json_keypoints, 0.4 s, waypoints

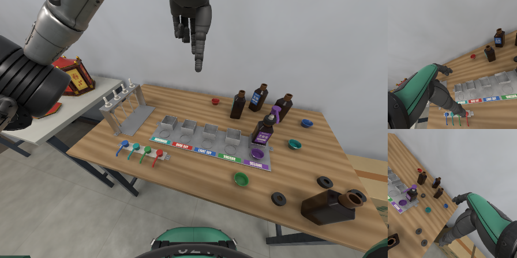R 331 -497 484, 0 0 -100, 100 0 0, 96, tips 15 -12 123, 23 106 124, 6 106 125, -10 40 66, -21 39 59. L 474 -11 406, 0 0 -100, -100 0 0, 96, tips 15 12 123, 23 -106 124, 6 -106 125, -10 -40 66, -21 -39 60. Base. Head 0 41. Camera 128 -2 518, 68 0 -73, 0 -100 0
{"right": {"points": [331.0, -497.7, 603.8, 272.5, -497.5, 484.0, 388.5, -497.5, 483.5], "thumb": [15.1, -12.3, 123.0], "index": [23.3, 105.5, 124.3], "middle": [6.1, 106.3, 125.3], "ring": [-9.7, 40.2, 66.0], "little": [-21.3, 38.9, 59.3]}, "left": {"points": [473.6, -11.3, 525.9, 415.6, -11.3, 405.9, 531.6, -11.3, 405.9], "thumb": [15.1, 12.3, 123.0], "index": [23.2, -105.5, 124.3], "middle": [6.2, -106.2, 125.3], "ring": [-9.9, -40.0, 66.0], "little": [-21.2, -38.7, 59.6]}, "base": [0.0, 0.0, 0.000], "head": [-0.001, 0.722]}

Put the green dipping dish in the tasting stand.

{"right": {"points": [331.1, -496.3, 604.2, 272.6, -496.2, 484.5, 388.6, -496.2, 484.0], "thumb": [14.9, -12.0, 123.1], "index": [23.1, 105.6, 124.3], "middle": [6.2, 106.3, 125.3], "ring": [-9.8, 40.3, 66.5], "little": [-21.1, 38.8, 59.1]}, "left": {"points": [473.7, -10.1, 525.9, 415.7, -10.1, 405.9, 531.7, -10.2, 405.9], "thumb": [15.1, 12.0, 123.1], "index": [23.1, -105.7, 124.2], "ring": [-9.9, -40.2, 65.9], "little": [-20.9, -38.6, 59.5]}, "base": [12.7, -72.3, 0.056]}
